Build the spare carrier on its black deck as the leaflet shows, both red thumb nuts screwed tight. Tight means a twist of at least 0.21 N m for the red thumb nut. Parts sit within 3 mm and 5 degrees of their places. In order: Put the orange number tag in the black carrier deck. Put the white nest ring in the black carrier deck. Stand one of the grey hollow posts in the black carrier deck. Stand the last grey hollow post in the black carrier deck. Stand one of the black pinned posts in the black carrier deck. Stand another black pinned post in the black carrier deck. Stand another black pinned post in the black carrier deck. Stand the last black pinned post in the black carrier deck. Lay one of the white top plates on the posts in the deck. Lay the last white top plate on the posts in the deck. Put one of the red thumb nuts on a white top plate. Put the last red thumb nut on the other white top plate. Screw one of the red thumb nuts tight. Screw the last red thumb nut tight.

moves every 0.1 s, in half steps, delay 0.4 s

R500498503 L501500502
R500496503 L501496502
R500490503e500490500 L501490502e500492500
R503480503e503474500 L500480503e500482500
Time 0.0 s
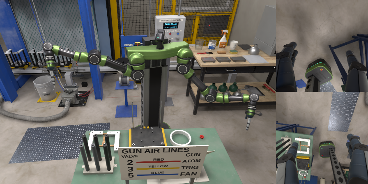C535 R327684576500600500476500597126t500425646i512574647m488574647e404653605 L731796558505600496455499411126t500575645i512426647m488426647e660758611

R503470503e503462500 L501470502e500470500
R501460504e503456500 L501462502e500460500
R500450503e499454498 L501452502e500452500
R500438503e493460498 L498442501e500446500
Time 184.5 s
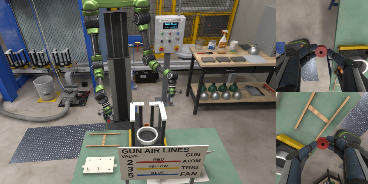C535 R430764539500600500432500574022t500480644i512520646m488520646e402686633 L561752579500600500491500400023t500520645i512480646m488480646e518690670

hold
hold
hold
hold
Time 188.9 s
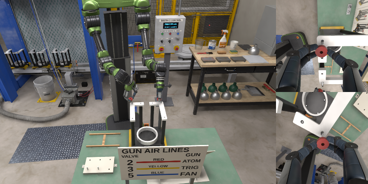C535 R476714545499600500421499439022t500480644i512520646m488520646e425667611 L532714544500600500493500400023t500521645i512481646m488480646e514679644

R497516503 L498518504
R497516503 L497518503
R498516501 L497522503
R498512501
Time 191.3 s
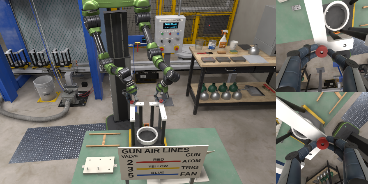C535 R478719542499600503429498570022t500480644i512519646m488520646e422679626 L534719544500600500403500525023t500521645i512482646m488481645e525656622

R500502503500484500500t500498500i500501500m500501500 L498500501500484500500t500502500i500499500m500499500
R500502503500470500500t500497500i500502500m500503500 L498500501500470500500t500503500i500497500m500498500
R500502503500434500500i500502500 L498500501500434500500t500502500m500497500
R498500504499398498500 L498498501499398498500
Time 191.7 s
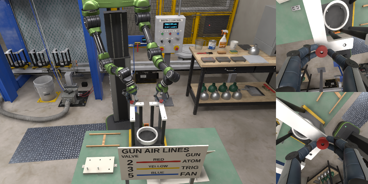C535 R478719542499600503428498570024t500479645i512520647m488520646e422679626 L534719544500600500403500524024t500522645i512481646m488480646e525656622

R498496504497370497500 L498498504500372500500m500499500
R498494504499358496500i500502499 L497494505498362501500
R498494504499354496500t500499501i500502500m500501501 L497494505498358501500
R500494503500354494500 L497496503498356501500i500498500
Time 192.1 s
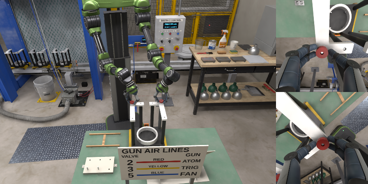C535 R478720542498600502410497544029t500476645i512522647m488523646e422677624 L535719543501600501400501493030t500525645i512479646m488478646e524662627

R500494503500354494500 L496496501497356500500m500499500
R500494503503362495500t500499500 L497496500497364500500i500498500
R500494506503400497500 L497496500494402500500
R500494506503444497500 L497496500496446498500i500499500m500499500
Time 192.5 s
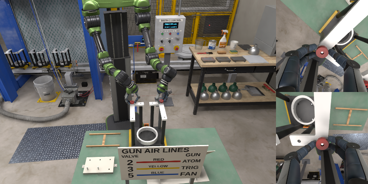C535 R478719543498600499406498466031t500475645i512524646m488524647e424670614 L535719544501600502435502424031t500525645i512478646m488477646e520674639

Lt500501500i500499500
Rm500501500
L497498503500498500500
R497498503
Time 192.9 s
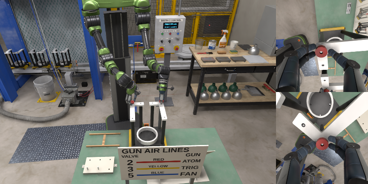C535 R478719543500600500444500417032t500474645i512524647m488524647e429659606 L535719543500600500491500400032t500525645i512476646m488476646e515679644

hold
Lm500499501
hold
hold
R495498504 L498498504
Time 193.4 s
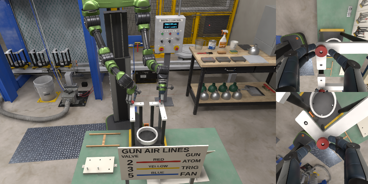C535 R479719543500600500446501416033t500474645i512524647m488525647e429658605 L535719543500600500494500400033t500526645i512475647m488476646e515679644

hold
hold
L500498503
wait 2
R498498504500502500500t500505500i500495500m500494500 L497498503500504500500t500495500i500505500m500506500
R498498504500506500500 L497498503500506500500
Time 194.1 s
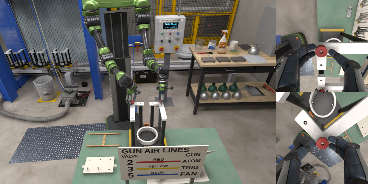C535 R478719543500600500446501416033t500474645i512524647m488525647e429658605 L535719544500600500494500400034t500526645i512475647m488475647e515679644

R498498504500512500500t500505500i500495500m500494500 L497498503500512500500t500495500i500505500m500506500
R500498503500524500500t500503499i500498499m500497499 L498498501500522500500t500498499i500501499m500503499
R498498501500560500500t500508497i500493498m500493498 L498498501500560500500t500492497i500505498m500507497
R498498501498600501500t500514495i500489496m500489496 L497500503500600500500t500486495i500510497m500511496
R498498501500630500500t500514495m500489496 L497498503500628500500t500485494i500511496m500512495
R498498501499644498500t500515494i500489496m500488496 L497498503498642501500t500485495i500511497m500512496
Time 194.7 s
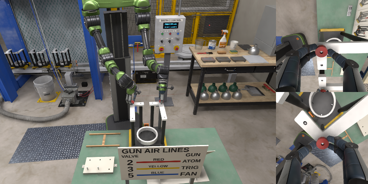C535 R478719543500600500443500418025t500478646i512521647m488521647e428659606 L535719544500600500489500401026t500522646i512479647m488479647e515679644

R498498501499648498500m500489496 L497498503500646503500
R498498501499650498500 L498498504500648503500
R497496500499650498500t500515495m500488496 L498496504500648503500
R497496500497642497500 L498496504500642503500
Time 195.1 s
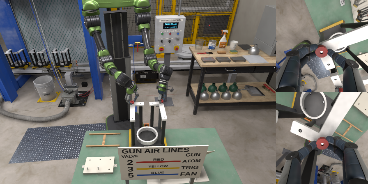C535 R478719542499600500408499460022t500479645i512519646m488519646e423670615 L535719544501600501440502420023t500521645i512481646m488480646e520674639

R498496501496602498500 L497496505501602504500
R498496501496558498500 L497496505501558502500
hold
hold
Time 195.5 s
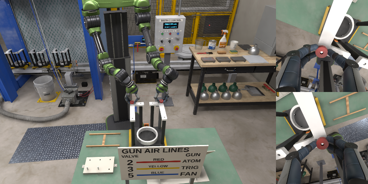C535 R478719542499600502409499542022t500479645i512519646m488519646e421678625 L534719544501600500400501491023t500521645i512482646m488480646e524662627

Lt500489497i500505499m500508498
Li500505498
R498496501500498500500t500508497i500494498m500494498 L498496504500498500500t500495498i500503499m500504499
R498496501500496500500t500501500i500499500m500499500 L498498504500496500500t500500499i500501500m500501500
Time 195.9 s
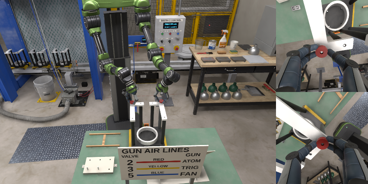C535 R478719542501600500429500571022t500480645i512519646m488519646e421680628 L534719544500600500403500526023t500521645i512482646m488480646e525657623

R498496501500488500500t500498500i500501500m500501500 L500498503500488500500t500502500i500499500m500499500
R497498503500480500500t500497500i500502500m500502500 L498498504500480500500t500502500i500498500m500498500
R498498504500454500500t500497500i500503500m500503500 L498498504500454500500t500502500i500498500m500498500
R498498504500416500500 L498498501500416500500
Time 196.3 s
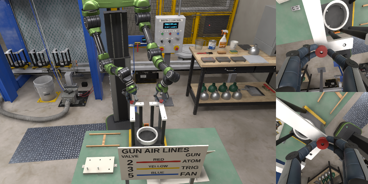C535 R478719542500600500429500570023t500479645i512520646m488520647e421680628 L534719544500600500403500525025t500522645i512480646m488479647e525657623

R498498504500382500500t500499500m500503500 L498500501500384500500i500498500m500498500
R500498503500362500500 L497498503500364500500i500497500
R498498501500356497500 L497496503498358501500
R500498503500354497500t500499500i500501500 L497496503498356501500
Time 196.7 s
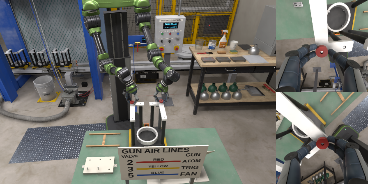C535 R478719542500600500415500552030t500476645i512523646m488523647e421679626 L535719544501600500400501502030t500525645i512478646m488477647e525661626

R498496504502354496500 L497496503497356500500
R498496504502354499500 L496498501497356500500
R500494506503378497500 L497498500496380498500t500501501
R500494506503422497500 L497498500496424498500
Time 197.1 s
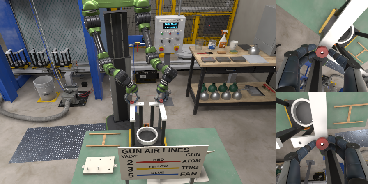C535 R478719542499600500403499476031t500475645i512524646m488525647e423671616 L535719544501600502428501431032t500525645i512476646m488476647e521673637

R500496506
L497498503
L497496503500498500500
hold
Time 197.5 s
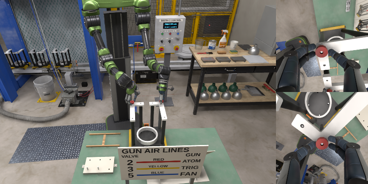C535 R478719543500600500442500419032t500475645i512524647m488525647e428660606 L535719544500600501489501401033t500526646i512476646m488476647e515679644

Rt500503500i500496500m500495500 Lt500495500i500504500m500505500
R498498501500504500500t500504500i500495500m500494500 L500498503500504500500t500494500i500505500m500506500
R498498501498506501500i500495500 L497498503500506500500t500494500
R497498503500512500500t500504501i500499500m500499500 L497498503500512500500t500498499i500501500m500502499
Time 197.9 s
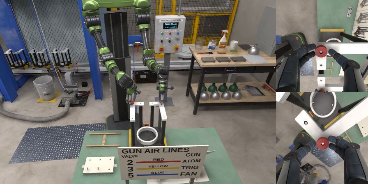C535 R478719543501600500446501416032t500475645i512524647m488525647e429658605 L535719544500600500494500400033t500526646i512476646m488476647e515679644

R497498503500522500500t500505499i500496499m500495498 L497498503500522500500t500494498i500503499m500505498
R498498501500560500500t500510496i500492497m500490496 L497498503500560500500t500491496i500506498m500508497
R498500501498600501500t500512495i500490497m500489496 L497498503500600500500i500507498
R498498501500630500500t500508497i500493498m500492498 L497498503500630500500t500491497
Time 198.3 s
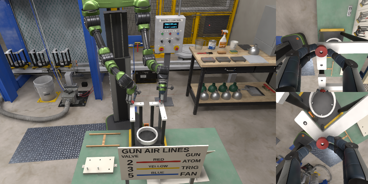C535 R478719543500600500444500417026t500478646i512521647m488521647e429659605 L535719544500600500491500400025t500521646i512479647m488479647e515679644

R498498501499644498500t500510497m500492498 L497498503498642501500t500489496i500508497m500509497
R498498501499648498500t500512496i500492498m500491498 L497498503500646503500t500486495i500509497m500510497
R498498501499650498500t500514495i500491497m500490497 L498498504500648503500t500485494i500510496m500511496
R498498501499650498500 L498496504500648503500i500509497
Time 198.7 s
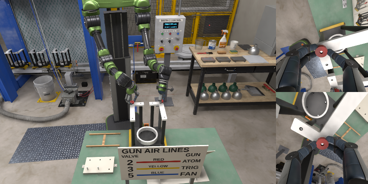C535 R478719542499600500413499451023t500479645i512519646m488519646e425667612 L534719544501600501448502415023t500521645i512480646m488480646e518676641

R497498500497642497500m500490496 L498496504500642503500
R498498501496602498500 L498496504501602504500
R498496501496556498500
R498496501497522500500t500512496i500493498m500492498 L497496503501522502500
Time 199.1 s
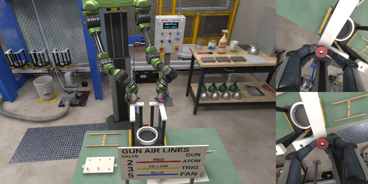C535 R478719542499600501405499533023t500479645i512519646m488519646e421677623 L534719544502600500402502481022t500520645i512481646m488481646e524665630

Rt500509497i500494498m500493498
hold
hold
R498498501500498500500t500505499i500497499m500496499 L497496503500498500500t500493498i500505499m500506499
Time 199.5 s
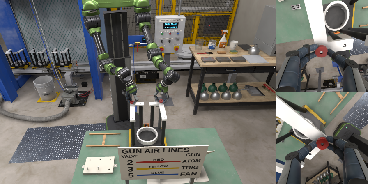C535 R478719542501600500429500570023t500479645i512519646m488519646e421680628 L534719544500600500403500525022t500520644i512481646m488481646e525656623

R498498501500492500500t500501500i500499500m500499500 L498496501500494500500t500501500i500501500m500501500
R498498501500484500500t500498500i500501500m500501500 L498496501500484500500t500502500i500499500m500499500
R498498501500470500500t500497500i500502500m500503500 L497496503500470500500t500502500i500497500m500497500
R497498503500434500500i500502500 L497498503500434500500t500501500
R497498503500398500500 L498498501499398498500
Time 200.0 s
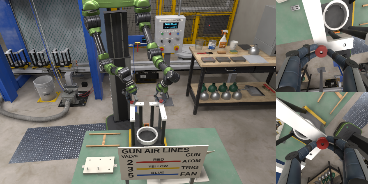C535 R478719542500600500429500570024t500479645i512520646m488520647e421680627 L534719544500600500403500525023t500521645i512480646m488480646e525656622

R498498504500370500500i500501500 L498500504500372500500
R500498506500360497500i500502500m500501500 L497498503498362501500
R500496503500354497500m500502500 L497498503498358501500
R500496503502354496500 L497496503498356501500
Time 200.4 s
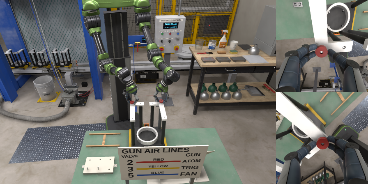C535 R478719542499600500414499552029t500476645i512522647m488523647e421678625 L534719544500600500400500502029t500523645i512478646m488477646e524663627

R500496503502354499500m500501500 L497496503497356500500
R498496504503362497500 L498496501497364500500t500501500m500499500
R500496506503400497500 L497498500497402500500
R500494506503444497500 L497498500497446500500
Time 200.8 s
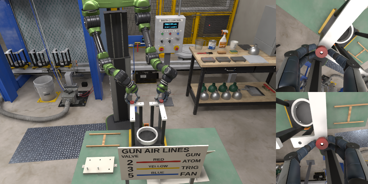C535 R478719542499600499403499476031t500475645i512524647m488524647e423670614 L535719544501600501428501431029t500523645i512477646m488477646e520674639

Lt500501500i500499500
L497498503499494498500
Rt500499500 Li500499500
Li500499500m500499500
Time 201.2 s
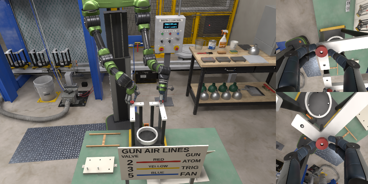C535 R478719543500600500442500419032t500475645i512524647m488525647e428659605 L535719543499600501488501401030t500524645i512477646m488476647e515679644

hold
Rt500504501i500495500m500494500 L500498503500502500500t500496500i500504500m500505500
R497500503498504501500 L500498503500504500500m500505500
R497500503498510501500t500504500i500495500m500494500 L500498503500508500500m500505500
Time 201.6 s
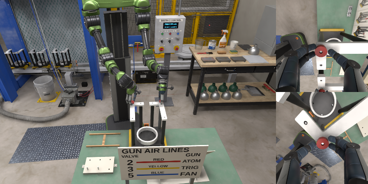C535 R478719543500600501446501416032t500475645i512524647m488525647e429658605 L534719543500600500493500400032t500525645i512476646m488476647e515679644

R498500504500514500500t500503499i500498499m500498499 L497496503500514500500t500501500i500499500m500501499
R498500501500540500500t500509497i500494498m500494498 L497498503500540500500t500495499i500504499m500505499
R498500501500580500500t500514495i500490497m500489496 L497498503500580500500t500489496i500509497m500509497
R498498501500618500500t500515494i500489496m500488496 L497498503500616500500t500485494i500512496m500512496
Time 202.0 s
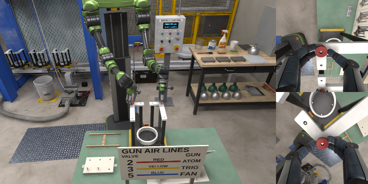C535 R478719543500600500444500417026t500477646i512521647m488521647e429658605 L535719544500600500492500400026t500522645i512479646m488479647e515679644

R498498501499640498500 L497498503500636500500
R498498501499648498500 L497498503498646501500t500486495i500511497m500512496
R497498503499650498500i500491497 L498496504500648503500
R497498503499650498500 L500496503500650503500
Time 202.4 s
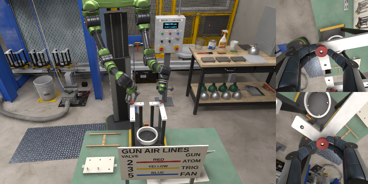C535 R478719542499600500418499442023t500479645i512519646m488520646e425665610 L534719544500600501457501410023t500520644i512480646m488481646e518677642

R497498500499650498500 L500496503500648503500
R498498501497624497500 L497496503500624503500
R498496501496578498500 L497496503500578503500
R498498501496538498500 L497496503501538502500
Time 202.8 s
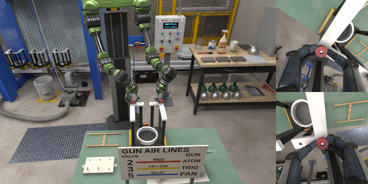C535 R478719542499600501403499522023t500479645i512519646m488519646e421676622 L534719544501600501404501471022t500520644i512481646m488481646e523667632

hold
hold
hold
R498496501500496500500t500511496i500493498m500491497 L497496503500496500500t500489497i500507498m500508498
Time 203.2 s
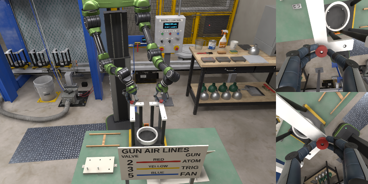C535 R478719542500600501428500569023t500479645i512519646m488519646e421680627 L534719544500600500403500524022t500520644i512481646m488481646e525657623

R498496501500492500500t500504499i500498499m500497499 L498496501500492500500t500496499i500503499m500503499
R498498501500484500500t500499500i500501500m500501500 L498496501500484500500t500501500i500499500m500499500
R498498501500470500500t500498500i500502500m500502500 L498498501500470500500t500502500i500498500m500498500
R497498503500434500500t500497500i500502500m500502500 L498498501500434500500t500502500i500497500m500498500
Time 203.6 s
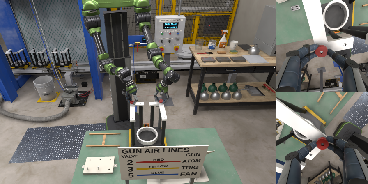C535 R478719542500600500429500571023t500479645i512519646m488520646e421680628 L534719544500600500403500526022t500520644i512481646m488481646e525656622

R498498504500398500500 L498498501500398500500i500498500
R500498503500372500500 L497498503500372500500
R500498503499360498500i500502500m500502500 L497498503500362500500
R500496503500354497500 L497498503498358501500
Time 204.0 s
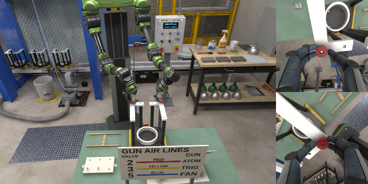C535 R478719542500600500418500558028t500477645i512522646m488522647e421679626 L534719544500600500400500509028t500523645i512479646m488479646e525659625

R500496503500352497500 L497498503497356500500
R498496504502352496500 L497498503497356500500
R498496504503362497500 L496496501497364500500
R500494506503400497500 L497496500497402500500
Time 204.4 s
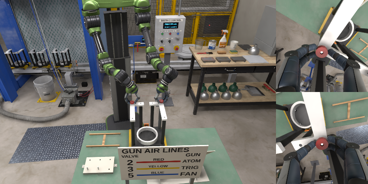C535 R478719542499600500401499486031t500475645i512523646m488524647e422673617 L535719544500600501421501439029t500524645i512478646m488478646e522672636

Rt500499500 L497496500497446500500i500499500m500498500
L498498501499478498500t500501500
R498498504500494500500i500501500 L497498503i500499500
Li500499500
